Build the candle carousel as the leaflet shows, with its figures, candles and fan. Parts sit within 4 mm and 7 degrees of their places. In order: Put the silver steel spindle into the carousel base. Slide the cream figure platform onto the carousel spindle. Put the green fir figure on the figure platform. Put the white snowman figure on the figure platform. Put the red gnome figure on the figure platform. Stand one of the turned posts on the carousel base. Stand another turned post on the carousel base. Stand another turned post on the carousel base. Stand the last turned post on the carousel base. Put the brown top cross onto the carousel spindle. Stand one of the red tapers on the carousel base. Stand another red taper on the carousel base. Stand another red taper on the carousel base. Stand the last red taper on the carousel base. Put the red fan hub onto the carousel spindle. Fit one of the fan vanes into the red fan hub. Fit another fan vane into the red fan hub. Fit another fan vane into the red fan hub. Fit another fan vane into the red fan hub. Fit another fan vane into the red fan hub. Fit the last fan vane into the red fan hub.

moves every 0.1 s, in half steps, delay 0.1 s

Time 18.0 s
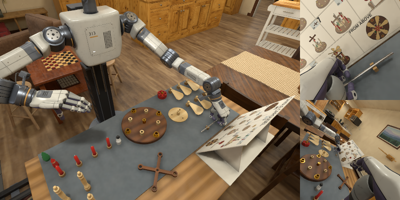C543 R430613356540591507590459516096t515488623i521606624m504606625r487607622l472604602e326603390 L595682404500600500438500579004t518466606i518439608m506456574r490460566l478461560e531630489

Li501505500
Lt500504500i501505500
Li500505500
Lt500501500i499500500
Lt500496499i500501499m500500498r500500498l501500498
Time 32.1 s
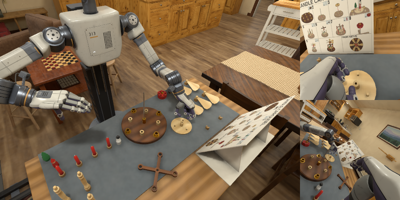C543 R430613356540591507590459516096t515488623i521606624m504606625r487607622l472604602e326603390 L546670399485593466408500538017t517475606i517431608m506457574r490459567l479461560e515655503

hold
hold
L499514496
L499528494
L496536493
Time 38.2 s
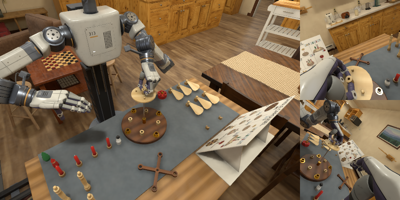C543 R430613356540591507590459516096t515488623i521606624m504606625r487607622l472604602e326603390 L492625398472593475442505582005t518468606i518440608m507455564r490458557l478459552e523636484

L500550500
L500566500
L500574502
L500572502
L500574500t499499499i501506496
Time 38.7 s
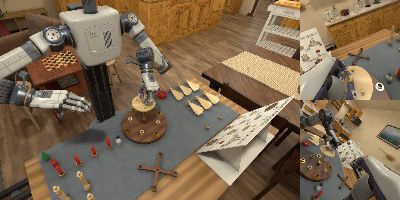C543 R431613356540591507590459516096t515488623i521606624m504606625r487607622l472604602e326603390 L492641398472593475442505582005t518468606i518440608m507455564r490458557l478459552e521644491

L502574500
L502574500
L500574500e492522532
L500564500
L500550502
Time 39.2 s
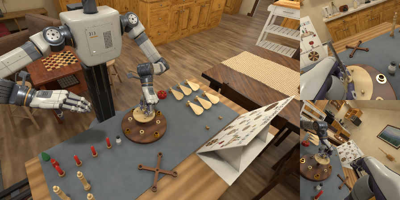C543 R430613356540591507590459516096t515488623i521606624m504606625r487607622l472604602e326603390 L493660398472593475442504582005t518468606i518441608m507455564r490458557l478459552e518651501

L500536502
L500528500
L500516500
hold
hold
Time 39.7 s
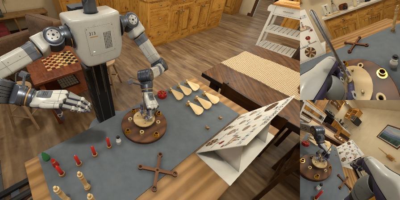C543 R430613356540591507590459516096t515488623i521606624m504606625r487607622l472604602e326603390 L493668398472593475442505582005t518468606i518441608m507455564r490458557l478459552e517654505

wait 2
Ri501500500r500489501l500498501
Ri502500500m501500500r500458494l502476507
Ri502500500m502500500r502437467l506446496
Rm502500500r503449447l507439468
Rr502476456l504462454
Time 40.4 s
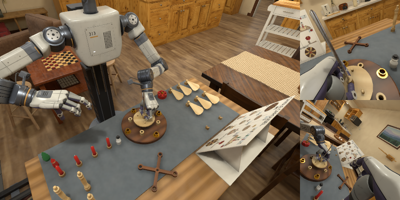C543 R430613356540591507590459516096t515488623i523605624m505606625r488551603l476563606e326603390 L493668398472593475442505581005t518468606i518441608m507455564r490458557l478459552e517654505

Rr501496479l502489463
Rl500500483
Rt500501500i501499500m500499500r500501495l501500494 Li501505498
Rt500512501i501485501m500488500r500501496 Lt500499500i501503499
Ri500485501 Lt500501500i500499500
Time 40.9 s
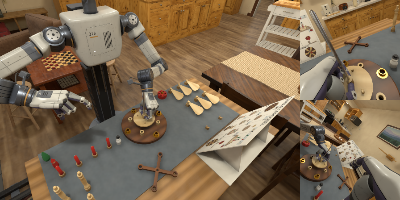C543 R430613356540591507590459516096t515489623i524604625m506606625r490540568l479539560e326603390 L493668398472593475442505581005t518468606i518441608m507455564r490458557l478459552e517654505

Rt500514501i500487500m500488500 Lt500503500i500498500
Rt500511500i500488500m500488500 Lt500505501i499496499
Rt500513500i500488500m500488500 Lt499507499i498491499m500501503r500500502l500500502
Rt500513500i500488500m500488500 Lt499505500i499492500m500500506r500501504l500500503
Rt500512500i500495500m500488500 Lm500500506l500501503
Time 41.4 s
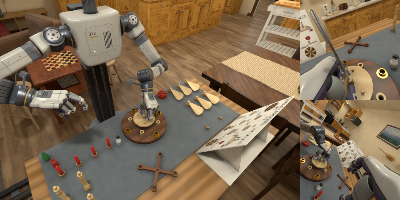C543 R430613356540591507590459516058t515510624i524580625m506584625r490540566l479539559e326603390 L493668398472593475442505582014t517475606i517433607m507456566r490458558l478459553e517654505

Rt500508500i500495500m500495500 Lm500500506l500500503
Rt500502500i500496500m500495500 Lm500501504r500500502l501502503
Rt500502500i500497500m500497500 Lm500500503r500500502l501502503
Rt500505499i500498499m500496499r500500499 Lr500500502l501501503
Rt500500499i500499500m500499500 Lr500500502
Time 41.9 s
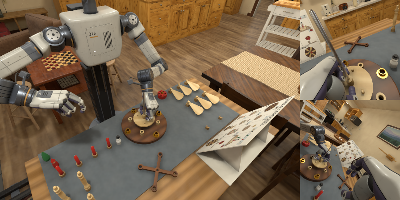C543 R430613356540591507590459516040t515519624i524573625m506574625r490540566l479539559e326603390 L493668398472593475442505581017t517476607i517430608m507456573r490459563l479461558e517654505

R489510498500500502500t500505499i500497500m500497499 L505486503r500500502
R472528493502500508500t500499501i500501501m500500501 L513462512500502500500
R453548489502500512500t500499501i500501500 L528440525497508496500r500501501
R438564486503500516500m500501500 L545430542494516493500r500501501
R429572484502500520500 L558432553492526489500
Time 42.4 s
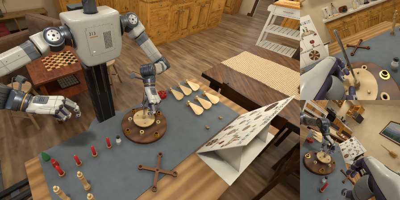C543 R423621355535593509592464515037t515521625i524573625m506573626r490540566l479539559e323601392 L497659402473593475445507584018t517476607i517430608m507456574r490460565l479461559e520652506

R427574482502500520500 L565436560489532486500
R427574482502500520500 L570442563487534484500
R425576483504500520500 L570442563487534484500
R425578483504500520500 L568442564487534486500
R427576482502500520500 L568442564487536486500
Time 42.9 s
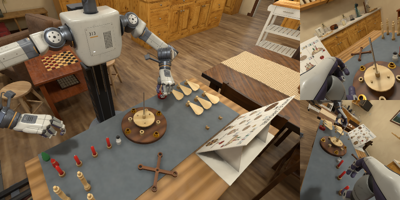C543 R403641350518598511597480514038t515520625i524573625m506573625r490540566l479539559e317596397 L514642418478593472473522594018t517476607i517430608m507456574r490460566l479461559e535639525

R427576484502500522500 L568444562489536484500
R429574484502500520500 L568444562489534484500
R436566485504500518500 L568442562487534486500
R449554488503500514500 L568442564487536486500
R468534492500500510500 L568442564487536484500
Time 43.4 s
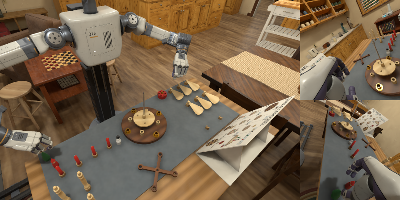C543 R385659346502599514599496514038t515520625i524573625m506573625r490540566l479539559e316596398 L533627434481593467507534594018t517476607i517430608m507456574r490460566l479461559e542623546

L568444564489534484500
R498502500 L561450557489530486500
L548460545492526489500
L532474528494518493500
hold
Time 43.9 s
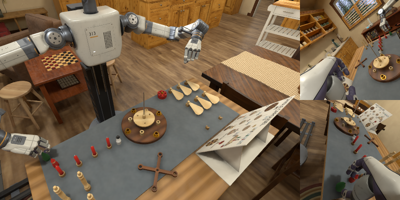C543 R382662346498599514599500514038t515520625i524573625m506573625r490540566l479539559e316597398 L548614448483591463535541584018t517476607i517430608m507456574r490460566l479461559e542616553

L502498502
hold
hold
R502516500
R502536498
R500548498
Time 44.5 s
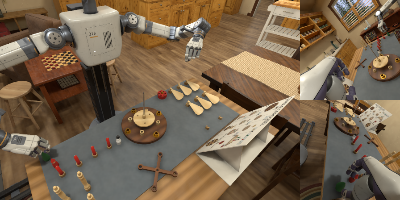C543 R382663346498599514599500514038t515520625i524573625m506573625r490540566l479539559e316597398 L549613449483591463537541583018t517476607i517430608m507456574r490460566l479461559e543616553

R500548498
R500546500
R502540502
R502524500
R500510500
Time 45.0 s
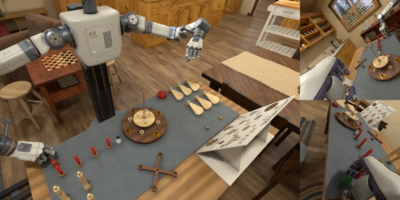C543 R382675346498599514599500514038t515520625i524573625m506573625r490540566l479539559e319603397 L549613449483591463537541583018t517476607i517430608m507456574r490460566l479461559e543616553

hold
Rt500506500i500496500m500496500
hold
Rt500506500i500496500m500496500
Rt500505500i500496500m500496500
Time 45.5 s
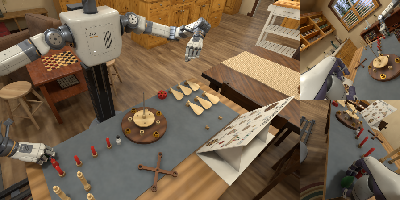C543 R382677346498599514599500514031t515524625i524570625m506570625r490540566l479539559e319604397 L549613449483591463537541583018t517476607i517430608m507456574r490460566l479461559e543616553

Rt500505500i500496500m500496500
Rt500505500i500496500m500496500
Rt500505500i500495500m500496500
Rt500499500i499500500m500496500
Rm500498500
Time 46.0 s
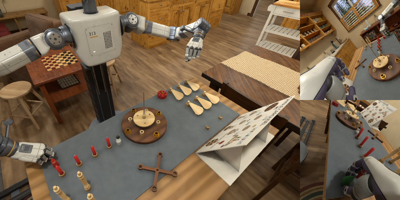C543 R382676346498599514599500514021t515530625i524566626m506565625r490540566l479539559e319604397 L549613449483591463537541583018t517476607i517430608m507456574r490460566l479461559e543616553

Rt500507498i500497499
R500498500t501511497i500496499r500500497l500501498
R500488500t500508498m500500499l500500497
R500476500m500499499r500500497
R500470500m500498499r500500497l500501498
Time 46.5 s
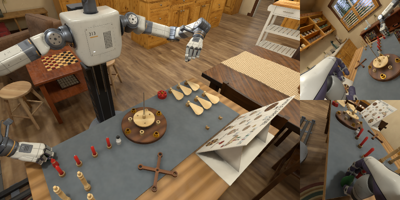C543 R382676346498599514599500514019t515531624i524566625m506565625r490540564l479539557e319603397 L549613449483591463537541583018t517476607i517430608m507456574r490460566l479461559e543616553

R500472500t501505499m500497499r500501498
R500482500r500501498l500501498
Rt501506499
Rr500501498
hold
